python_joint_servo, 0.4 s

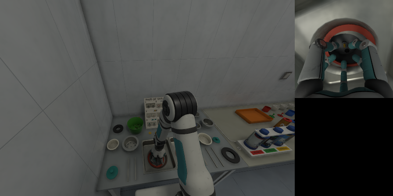R joints -7 34 135 0 11 -11, 404 44 783, 0 0 -100, 95 31 0, 51, tips 0 -34 146, 32 -10 147, 20 27 146, -20 27 146, -31 -10 146. Torso joints 684. Base. Camera 30 176 1648, 82 -10 -57, -13 -99 0
arm.servo_j([-0.123, 0.588, 2.358, 0.006, 0.192, -0.194])
arm.gripper.move(0.051)
arm.move_thumb(0.000, -0.034, 0.146)
arm.move_index(0.032, -0.010, 0.147)
arm.move_middle(0.020, 0.027, 0.146)
arm.move_ring(-0.020, 0.027, 0.146)
arm.move_little(-0.031, -0.010, 0.146)
torso.move(0.684)
base.move(0.000, 0.000, 0.000)

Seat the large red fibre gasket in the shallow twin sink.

arm.servo_j([-0.101, 0.597, 2.344, 0.004, 0.196, -0.214])
arm.gripper.move(0.053)
arm.move_thumb(0.000, -0.034, 0.147)
arm.move_index(0.032, -0.011, 0.147)
arm.move_middle(0.020, 0.028, 0.147)
arm.move_ring(-0.021, 0.028, 0.147)
arm.move_little(-0.033, -0.011, 0.147)
